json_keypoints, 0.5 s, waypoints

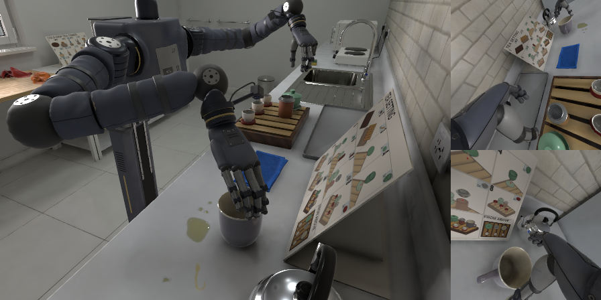R 532 -389 1027, 0 0 -100, 79 -61 0, 96, tips 15 -22 118, 21 115 119, 4 116 120, -13 116 116, -28 111 98. L 506 284 1142, 0 0 -100, -70 71 0, 62, tips 15 -8 124, 24 -85 126, 6 -85 125, -10 -40 66, -21 -39 59. Base. Camera 681 -808 1364, -35 80 -48, 92 40 0
{"right": {"points": [532.1, -388.4, 1146.7, 486.6, -353.3, 1026.4, 578.3, -424.3, 1026.9], "thumb": [15.0, -21.8, 117.9], "index": [20.9, 115.4, 118.6], "middle": [3.9, 116.1, 119.6], "ring": [-12.6, 115.9, 116.3], "little": [-28.2, 110.7, 97.6]}, "left": {"points": [505.9, 283.4, 1262.4, 476.8, 312.8, 1142.5, 534.3, 254.3, 1142.2], "thumb": [15.0, -8.2, 124.5], "index": [24.0, -85.4, 125.7], "middle": [6.1, -85.1, 125.1], "ring": [-10.2, -39.8, 66.1], "little": [-21.3, -38.7, 59.5]}, "base": [0.0, 0.0, 0.000]}

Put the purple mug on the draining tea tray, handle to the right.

{"right": {"points": [531.9, -388.4, 1141.1, 486.5, -353.2, 1020.8, 578.2, -424.2, 1021.3], "thumb": [15.0, -15.8, 120.2], "index": [20.9, 110.7, 121.2], "middle": [3.9, 111.6, 121.1], "ring": [-12.6, 114.1, 117.3], "little": [-28.1, 111.4, 97.2]}, "left": {"points": [505.9, 283.8, 1262.3, 476.7, 313.2, 1142.4, 534.4, 254.6, 1142.2], "thumb": [15.1, -8.2, 124.5], "index": [24.0, -85.8, 125.6], "middle": [6.1, -85.3, 125.1], "ring": [-10.3, -39.7, 66.1], "little": [-20.9, -38.7, 59.2]}}
